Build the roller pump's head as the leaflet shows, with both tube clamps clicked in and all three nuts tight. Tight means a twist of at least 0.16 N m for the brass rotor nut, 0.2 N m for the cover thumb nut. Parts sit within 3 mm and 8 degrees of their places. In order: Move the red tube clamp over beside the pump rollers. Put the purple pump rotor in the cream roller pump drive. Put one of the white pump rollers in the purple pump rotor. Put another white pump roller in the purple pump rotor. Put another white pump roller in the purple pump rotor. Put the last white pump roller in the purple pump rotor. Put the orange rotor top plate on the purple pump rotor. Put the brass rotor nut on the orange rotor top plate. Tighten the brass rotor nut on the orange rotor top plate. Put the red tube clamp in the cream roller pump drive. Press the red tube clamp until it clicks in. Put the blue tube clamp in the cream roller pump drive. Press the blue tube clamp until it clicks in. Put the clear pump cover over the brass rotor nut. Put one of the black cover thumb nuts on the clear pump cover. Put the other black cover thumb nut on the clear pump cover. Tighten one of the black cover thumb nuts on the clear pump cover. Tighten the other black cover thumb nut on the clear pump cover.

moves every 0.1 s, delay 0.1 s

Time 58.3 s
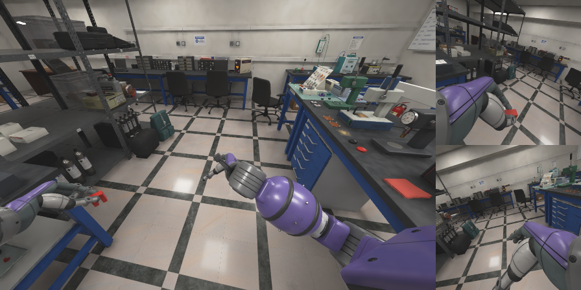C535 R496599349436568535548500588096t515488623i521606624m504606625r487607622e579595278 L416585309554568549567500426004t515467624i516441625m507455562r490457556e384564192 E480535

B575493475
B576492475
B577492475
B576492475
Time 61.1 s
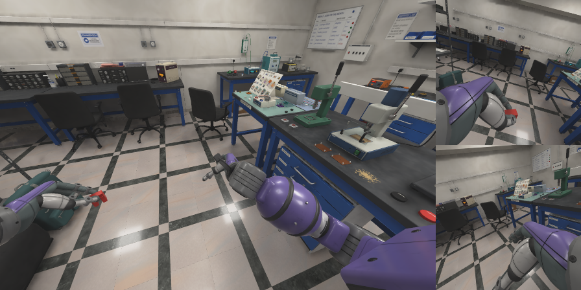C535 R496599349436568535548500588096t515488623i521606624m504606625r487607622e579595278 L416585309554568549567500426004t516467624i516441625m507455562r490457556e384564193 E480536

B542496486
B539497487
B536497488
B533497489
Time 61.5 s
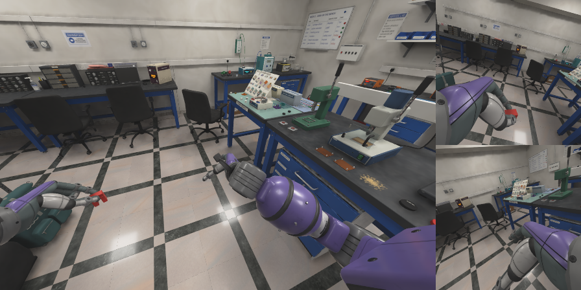C535 R496599349436568535548500588096t515488623i521606624m504606625r487607622e578595279 L416585309554568549567500426004t516467624i516441625m507455562r490457556e384564194 E480536

B529497491
B526498492
B521498493
B518498494
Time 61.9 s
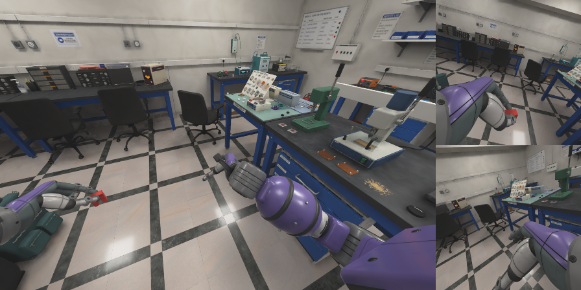C535 R496599349436568535548500588096t515488623i521606624m504606625r487607622e578595279 L416585309554568549567500426004t516467624i516441625m507455562r490457556e383564195 E480536

B514499495
B510499496
B506500498
hold
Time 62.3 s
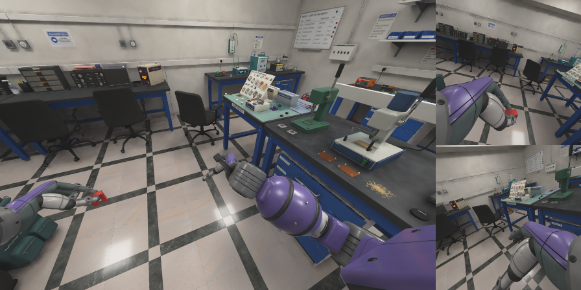C535 R496599349436568535548500588096t515488623i521606624m504606625r487607622e578595280 L416585309554568549567500426004t516467624i516441625m507455562r490457556e383564195 E480536

B502501499
B504502497
B507504495
B509506494
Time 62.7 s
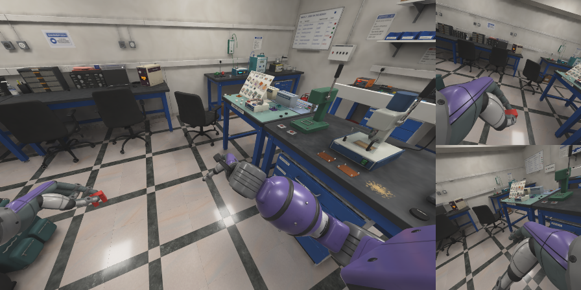C535 R496599349436568535548500588096t515488623i521606624m504606625r487607622e578595281 L416585309554568549567500426004t516467624i516441625m507455562r490457556e383564196 E480535

B511508492
B514510489
B517512487
B520513486
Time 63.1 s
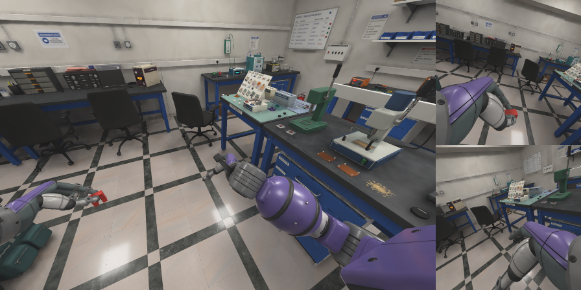C535 R496599349436568535548500588096t515488623i521606624m504606625r487607622e578595281 L416585309554568549567500426004t516467624i516441625m507455562r490457556e384564195 E480535

B522515484
B524516482
B526518480
B529520479
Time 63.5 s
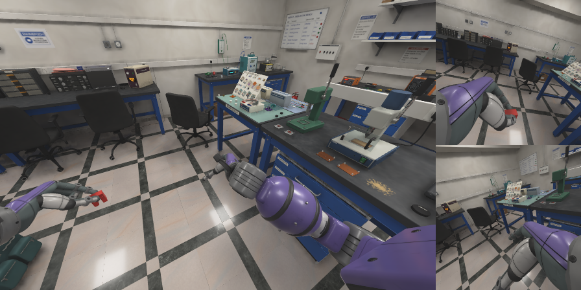C535 R496599349436568535548500588096t515488623i521606624m504606625r487607622e579595280 L416585309554568549567500426004t516467624i516441625m507455562r490457556e384564195 E480536

B532521477
B534523475
B537524473
B538526471
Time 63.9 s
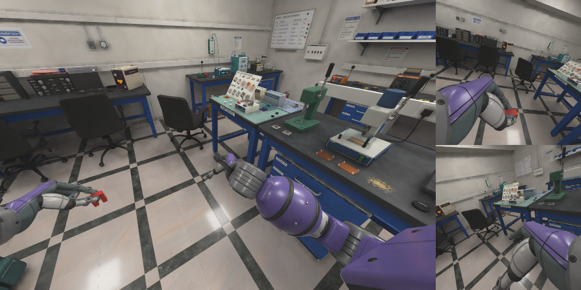C535 R496599349436568535548500588096t515488623i521606624m504606625r487607622e578595281 L416585309554568549567500426004t516467624i516441625m507455562r490457556e383564196 E480535

B540527471
B542528469
Lt500488497 B545529467
B546530466
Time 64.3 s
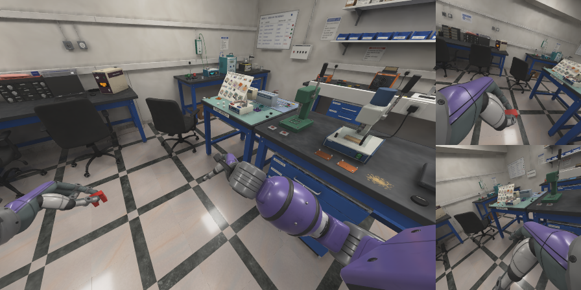C535 R496599349436568535548500588096t515488623i521606624m504606625r487607622e578595281 L416585309554568549567500426004t516467624i516441625m507455562r490457556e383564196 E480535

B548532465
B549533464
B551533462
B552534462
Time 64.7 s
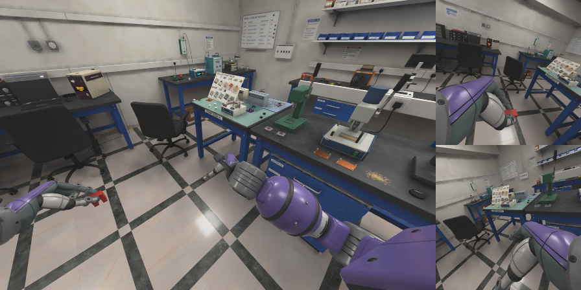C535 R496599349436568535548500588096t515488623i521606624m504606625r487607622e580595280 L416585309554568549567500426004t515467624i516441625m507455562r490457556e386564193 E480535

B555536460
B555536460
B558537458
B557537458
